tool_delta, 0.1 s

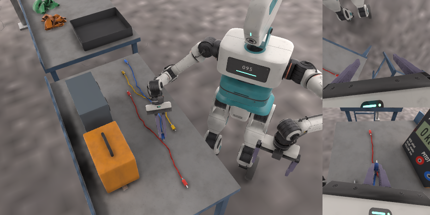R -53 1169 831, 11 74 -66, -99 0 -16, 15. L 408 1051 570, 0 100 0, 88 0 -48, 128. Base. Camera 2093, -4 75 66, 100 5 0

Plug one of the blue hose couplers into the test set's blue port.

R504517490487500513485 L500500500
